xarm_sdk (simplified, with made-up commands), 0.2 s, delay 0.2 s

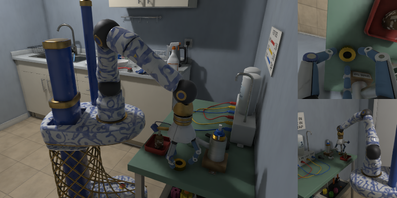R 361 -357 33, 0 1 -100, 66 76 0, 62, tips 0 -39 146, 34 19 147, -34 19 147. Base. Camera 259 -934 501, -1 92 -39, 100 1 1
arm.set_servo_cartesian([361.5, -357.0, 33.5, 179.8, -0.3, 139.1])
arm.set_gripper_position(368)
arm.move_thumb(0.0, -38.7, 146.4)
arm.move_index(33.8, 19.3, 146.5)
arm.move_middle(-33.6, 19.3, 146.5)
base.move(0.0, 0.0, 0.0)

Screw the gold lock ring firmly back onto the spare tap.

arm.set_servo_cartesian([361.5, -357.0, 17.7, 179.9, -0.2, 139.1])
arm.set_gripper_position(283)
arm.move_thumb(0.0, -31.1, 146.3)
arm.move_index(27.2, 15.9, 146.5)
arm.move_middle(-27.0, 15.6, 146.5)
base.move(0.1, -0.2, 0.0)
